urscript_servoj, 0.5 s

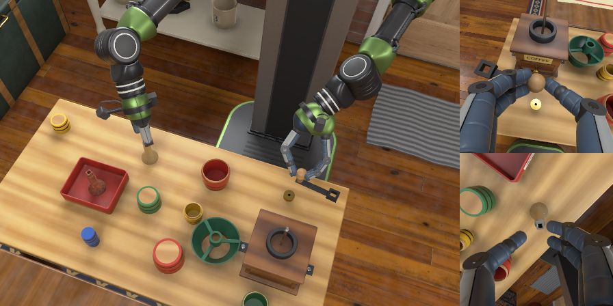R joints 17 -6 89 37 -65 110, 451 -274 121, 0 0 -100, -75 -66 0, 26, tips 0 -22 145, 12 22 147, -12 21 147. L joints -17 -24 95 62 -26 46, 443 106 155, 77 6 -64, 8 -100 0, 15, tips 0 17 145, 12 -14 145, -12 -15 145. Torso joints 840. Base. Camera 927 78 990, -49 -14 -86, -32 95 3
servoj([0.3046, -0.1055, 1.5503, 0.6535, -1.1325, 1.9212]) # right
rq_move(202) # right
set_thumb([0.000, -0.022, 0.145]) # right
set_index([0.012, 0.022, 0.147]) # right
set_middle([-0.012, 0.021, 0.147]) # right
servoj([-0.2984, -0.4175, 1.6596, 1.0757, -0.4515, 0.7974]) # left
rq_move(225) # left
set_thumb([0.000, 0.017, 0.145]) # left
set_index([0.012, -0.014, 0.145]) # left
set_middle([-0.012, -0.015, 0.145]) # left
set_torso([0.840])
set_base([0.000, 0.000, 0.0000])

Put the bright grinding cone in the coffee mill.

servoj([0.3134, -0.0686, 1.3629, 0.7044, -1.0156, 1.8138]) # right
rq_move(225) # right
set_thumb([0.000, -0.016, 0.145]) # right
set_index([0.012, 0.015, 0.147]) # right
set_middle([-0.012, 0.014, 0.147]) # right
servoj([-0.2985, -0.4180, 1.6603, 1.0747, -0.4515, 0.7982]) # left
rq_move(255) # left
set_thumb([0.000, 0.003, 0.139]) # left
set_index([0.012, -0.001, 0.140]) # left
set_middle([-0.012, -0.004, 0.141]) # left
set_base([0.000, 0.000, 0.0002])
